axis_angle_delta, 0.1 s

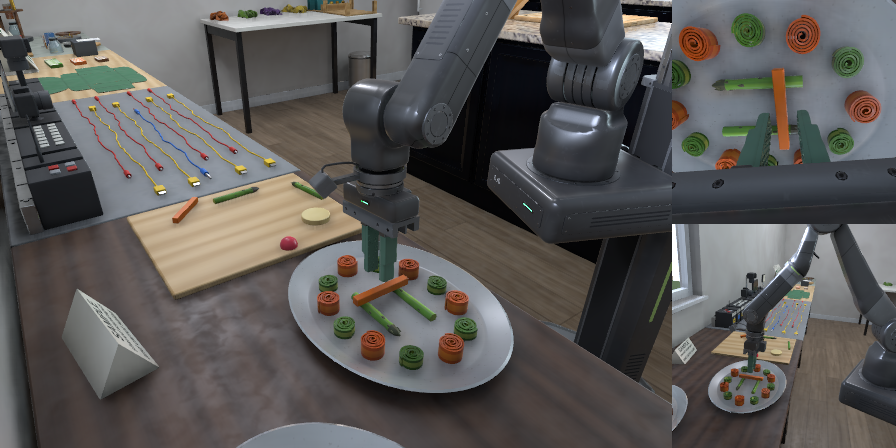R 491 224 64, 1 9 -100, 43 -90 -8, 25. Camera 631 793 461, -12 -87 -49, -99 15 -2

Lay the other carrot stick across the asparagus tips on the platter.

position: 2.8 -2.9 2.1; rotation: -0.11 0.01 0.99 5.0
